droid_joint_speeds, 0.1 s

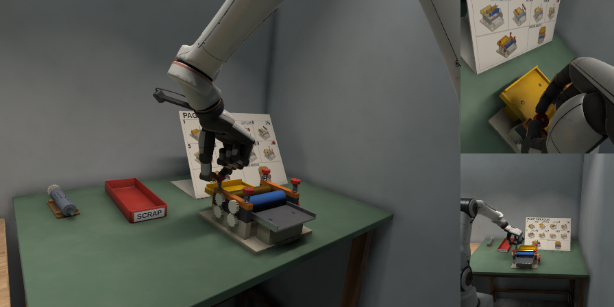R joints -6 22 96 -61 64 73, 690 -50 116, 0 -1 -100, 49 -87 1, 4, tips 27 50 153, 25 87 156, 9 64 89, -14 61 79, -31 59 72. Torso joints 429. Base. Camera 56 250 335, 87 -45 -20, -44 -89 8

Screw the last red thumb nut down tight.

[0.00, 0.00, 0.00, 0.00, 0.00, 0.00, 0.95, -0.001, -0.012, 0.004, -0.001, 0.013, 0.004, 0.000, 0.000, 0.000, 0.000, 0.000, 0.000, 0.000, 0.000, 0.000, 0.000, 0.000, 0.000, 0.00]
